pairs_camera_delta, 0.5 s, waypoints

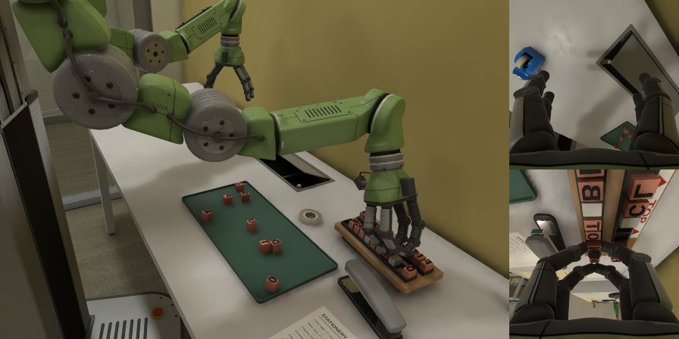R 266 147 660, 15 99 6, 90 -16 41, 13, tips 18 -14 145, 18 15 146, -18 5 142, -18 -5 142. L -86 -255 1171, -6 88 48, 95 20 -24, 126, tips 18 74 147, 18 -74 147, -18 -74 147, -18 74 147. Base. Camera 504, 6 -88 -48

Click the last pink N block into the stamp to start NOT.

R: position x=+0 y=-8 z=-4 grip=-13 thumb thumb_x=+0 thumb_y=+28 thumb_z=-17 index index_x=+0 index_y=-41 index_z=-26 middle middle_x=+0 middle_y=-30 middle_z=-21 ring ring_x=+0 ring_y=+29 ring_z=-21 | L: position x=-1 y=+0 z=+0 rotation rx=+0.0 ry=+0.0 rz=-0.1
